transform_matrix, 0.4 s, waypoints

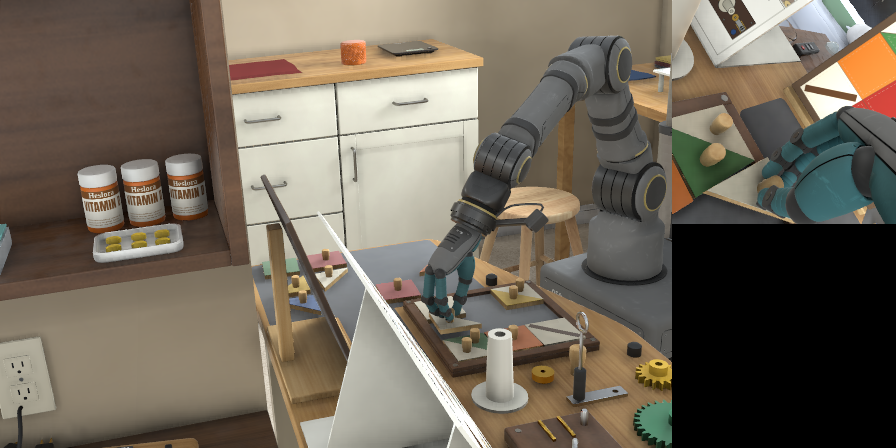R 552 182 47, 0 0 -100, 99 13 0, 5, tips 12 31 105, 20 49 105, 5 49 105. Base. Camera 1101 1042 568, -38 -85 -35, -90 43 -7
matrix: -0.128 0.992 0.000 0.552 0.992 0.128 0.001 0.182 0.001 0.000 -1.000 0.047; gripper: 0.005; thumb: 0.012 0.031 0.105; index: 0.020 0.049 0.105; middle: 0.005 0.049 0.105
base: 0.000 0.000 0.000

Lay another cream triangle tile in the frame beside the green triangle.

matrix: -0.180 0.984 -0.012 0.551 0.983 0.180 -0.042 0.181 -0.039 -0.019 -0.999 0.044; gripper: 0.000; thumb: 0.013 0.038 0.102; index: 0.019 0.045 0.104; middle: 0.006 0.045 0.104
